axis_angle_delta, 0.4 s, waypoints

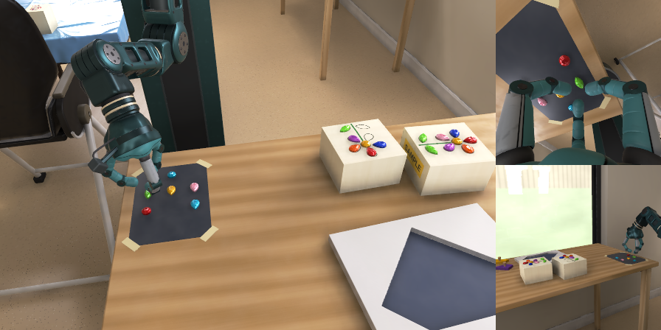R 420 -138 790, 0 0 -100, -93 -37 0, 24, tips 0 -21 137, 18 10 137, -17 10 137. Base. Camera 1018 -75 1299, -74 18 -64, 28 96 -5

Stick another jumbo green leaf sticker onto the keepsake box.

position: -0.1 0.2 -1.4; rotation: -0.74 -0.33 0.58 0.1; gripper: 2.5; thumb: 0.0 0.0 0.0; index: 0.1 0.0 0.0; middle: 0.0 0.0 0.0
base: 0.0 0.0 0.0
